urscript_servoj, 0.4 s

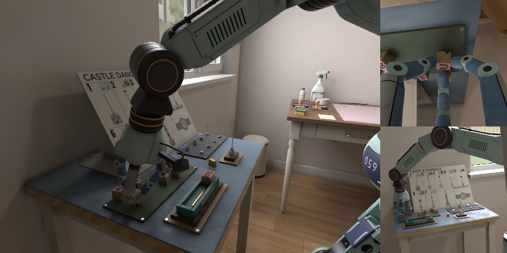R joints -20 59 57 -19 46 -2, 665 195 41, 24 -12 -96, 82 56 14, 22, tips 0 -20 146, 16 11 146, -15 8 145. Torso joints 283. Camera 512 582 296, 10 -95 -28, -99 -10 1
servoj([-0.3435, 1.0373, 1.0036, -0.3296, 0.8103, -0.0362])
rq_move(216)
set_thumb([0.000, -0.020, 0.146])
set_index([0.016, 0.011, 0.146])
set_middle([-0.015, 0.008, 0.145])
set_torso([0.283])

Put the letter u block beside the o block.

servoj([-0.3397, 0.9520, 1.0660, -0.2981, 0.8251, -0.1351])
rq_move(242)
set_thumb([0.000, -0.017, 0.146])
set_index([0.014, 0.008, 0.145])
